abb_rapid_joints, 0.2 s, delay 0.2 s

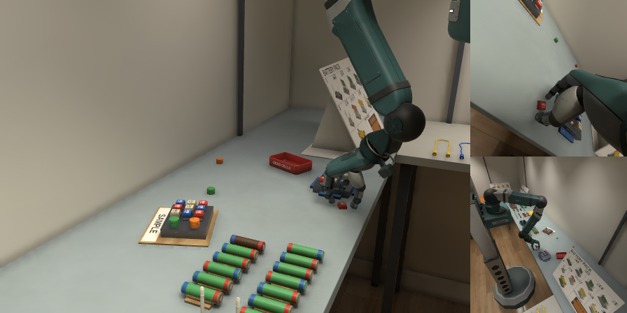R joints 24 91 125 -75 -22, 317 -112 17, -2 -24 -97, 99 -11 0, 21, tips 15 22 124, 15 72 126, 6 44 74. Torso joints 889. Base. Camera 163 833 426, 39 -87 -31, -91 -41 1
MoveAbsJ [23.8,90.6,125.4,-75.5,-22.2], vmax, fine, tool0;
g_MoveTo 21.1;
Set_thumb [15.0,21.8,124.5];
Set_index [15.1,72.1,125.7];
Set_middle [6.4,43.5,74.3];
Set_torso [888.8];
Set_base [0.0,0.0,0.0];

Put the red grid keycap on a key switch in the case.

MoveAbsJ [20.4,97.3,123.6,-88.8,-46.3], vmax, fine, tool0;
g_MoveTo 20.9;
Set_thumb [14.8,21.4,124.6];
Set_index [15.0,71.6,125.6];
Set_middle [6.3,43.7,74.6];
